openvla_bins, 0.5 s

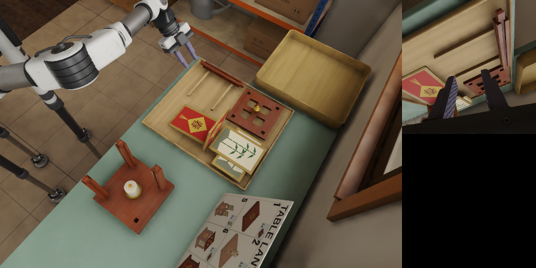R -40 -266 973, 47 63 62, 69 -70 20, 36. Base. Camera 875, 4 -45 -89

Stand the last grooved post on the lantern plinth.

153 92 185 85 123 101 83 128 128 128
